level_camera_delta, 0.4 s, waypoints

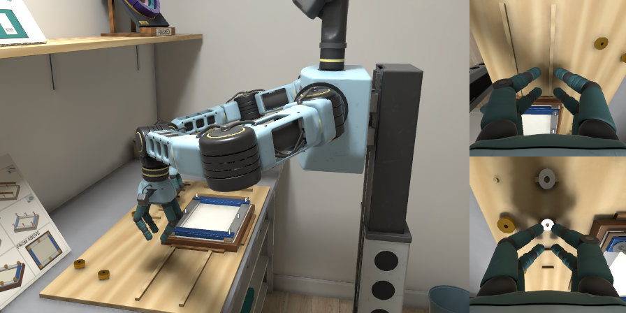R -220 543 1341, -1 100 -5, 98 0 -21, 10, tips 19 -13 131, 19 13 131, -19 13 131, -19 -13 131. L -176 463 935, 0 100 0, -98 0 20, 19, tips 18 17 131, 19 -18 131, -19 -17 131, -19 17 131. Base. Camera 1403, 0 29 96, 100 0 0

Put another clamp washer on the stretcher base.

R499506500500500500490t500507500i500493500m500493500r500508500 L500500500500500500501t500500500i500500500m500500500r500500500 B500500500
